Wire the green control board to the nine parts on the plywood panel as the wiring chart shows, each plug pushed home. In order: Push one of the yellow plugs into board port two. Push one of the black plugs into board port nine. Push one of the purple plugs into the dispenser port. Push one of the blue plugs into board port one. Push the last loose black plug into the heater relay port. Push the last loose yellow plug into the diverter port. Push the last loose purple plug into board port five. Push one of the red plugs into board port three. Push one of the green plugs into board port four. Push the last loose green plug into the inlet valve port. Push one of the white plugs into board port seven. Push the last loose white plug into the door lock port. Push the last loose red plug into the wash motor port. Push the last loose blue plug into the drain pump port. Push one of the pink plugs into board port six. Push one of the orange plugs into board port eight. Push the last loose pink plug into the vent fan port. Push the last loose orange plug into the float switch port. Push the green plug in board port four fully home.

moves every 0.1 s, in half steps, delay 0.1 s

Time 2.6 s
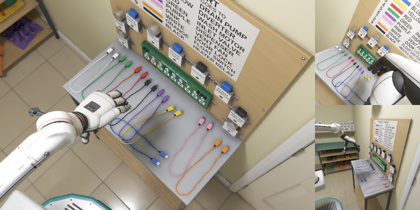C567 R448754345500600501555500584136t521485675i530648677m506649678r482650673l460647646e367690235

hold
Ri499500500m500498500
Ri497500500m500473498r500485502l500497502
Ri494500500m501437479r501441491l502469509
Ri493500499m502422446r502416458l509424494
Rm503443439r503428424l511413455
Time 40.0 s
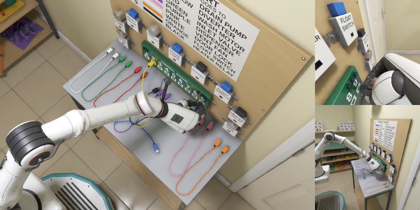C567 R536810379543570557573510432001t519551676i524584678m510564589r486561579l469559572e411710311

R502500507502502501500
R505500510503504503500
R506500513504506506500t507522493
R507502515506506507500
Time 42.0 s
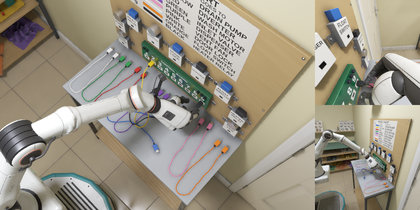C567 R527807381545570555567515427011t518544676i523591678m510562593r486559583l469558575e406707311

R418522555494506493500t502498500r500499506l500499504
R420528555494506493500i499500500m500500505r500500505l501500502
R420538549493504495500t501499500m500500503r500500503l501500502
R425548536495504496500m500500503r500500503
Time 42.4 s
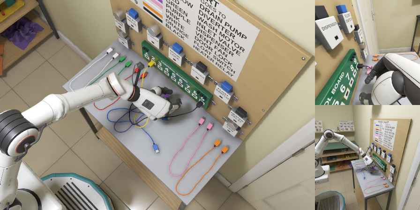C567 R508814393551571549564507423014t521541676i522593678m509560601r486558590l470556581e399708320

R433562514497504497500m500500503l500500503
R445570494497502497500m500501503r500499502l500500503
R461562483r500499502
R471546485498500499500m499501502
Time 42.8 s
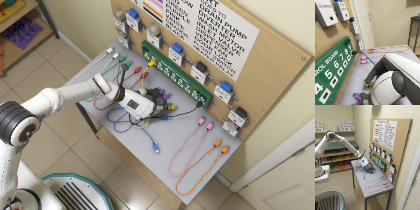C567 R497826394554570546562504422015t521540677i522593678m509561604r486557593l469556584e397711326

R486520491i500499500
R493506495
R499500497
Rr499500500
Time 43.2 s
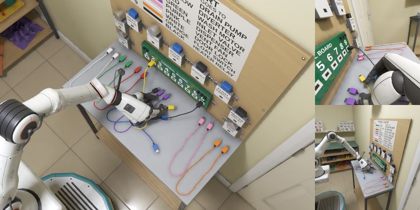C567 R494831393554570546562503422015t521540677i522593678m509561605r486557594l470556585e397713328

R503500499499502502500
R512504507495508509500
R520512514490510515500
R515520512491508512500
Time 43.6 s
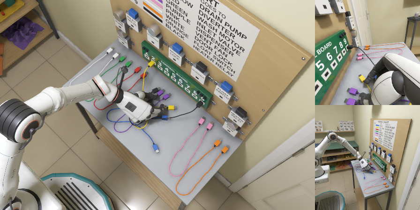C567 R496832394553574542559504419015t521540677i522593678m509561605r485557594l469556585e398714329

R506520507496504505500
R507512509
R514502514
R515500516
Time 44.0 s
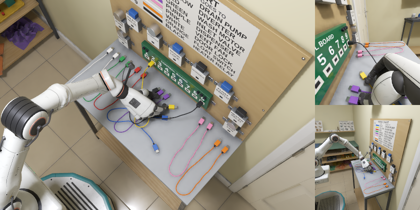C567 R498836396551577538556503418015t521540677i522593678m509561605r485557594l469556585e400719333

R515498518
R513502516i499499500
R513504511
hold
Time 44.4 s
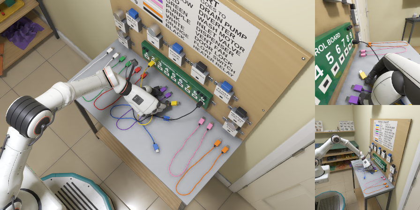C567 R501836400551578538556503418015t521540677i522592678m509561605r485557594l469556585e402722335

R502502501
hold
hold
hold
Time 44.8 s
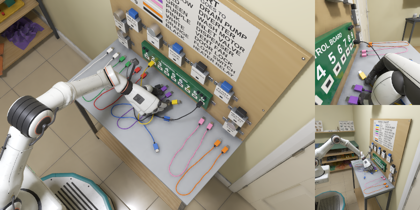C567 R502836401551577538557503418015t521540677i521592678m509561605r485557594l469556585e403723335

hold
R499484497
R496470492
R486476480500498500500
